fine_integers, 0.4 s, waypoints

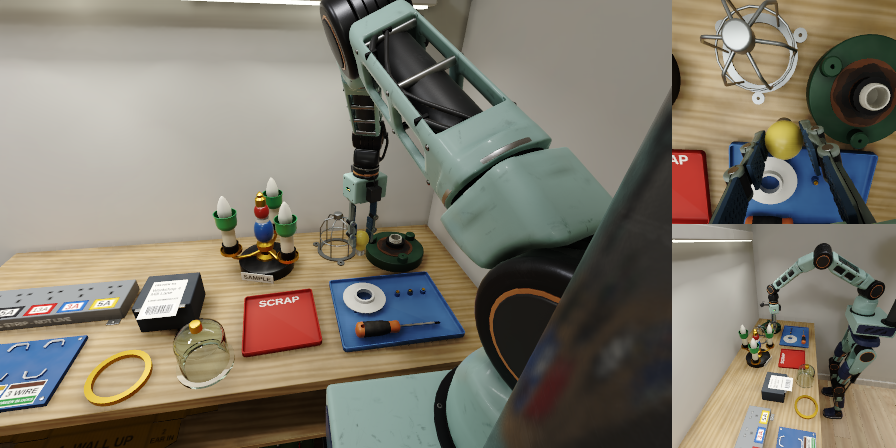R 619 8 111, 0 0 -100, 36 -93 0, 42. Base. Camera -87 187 580, 85 -13 -51, -14 -99 2
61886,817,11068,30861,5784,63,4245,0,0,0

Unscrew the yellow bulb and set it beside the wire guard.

60936,2648,7895,31416,515,91,3874,-2,5,2
